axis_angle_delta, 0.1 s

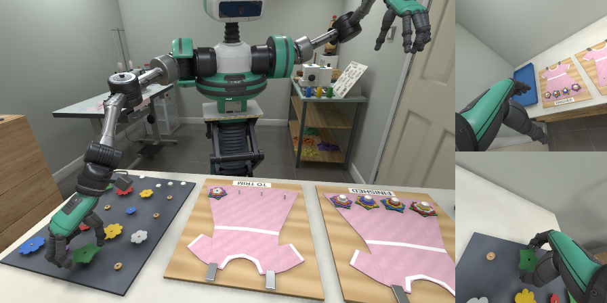R 687 -440 839, 2 -1 -100, 73 -68 2, 51, tips 15 13 124, 24 79 125, 6 79 126, -9 40 58, -21 40 53. L 447 396 1220, 0 0 -100, -100 0 0, 96, tips 15 12 123, 21 -106 124, 4 -106 125, -13 -107 122, -28 -104 102. Base. Camera 1083 -152 1264, -89 10 -45, 13 99 -3

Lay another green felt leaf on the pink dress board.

right position: -1.5 2.8 2.4; rotation: -0.10 0.14 0.98 1.3; gripper: 3.6; thumb: 0.0 1.2 -0.1; index: -0.1 -0.6 -0.1; middle: 0.0 -0.7 -0.1; ring: -0.1 0.1 -0.1; little: 0.0 0.0 0.0
left position: 0.0 0.0 0.0
base: 0.0 0.0 0.0
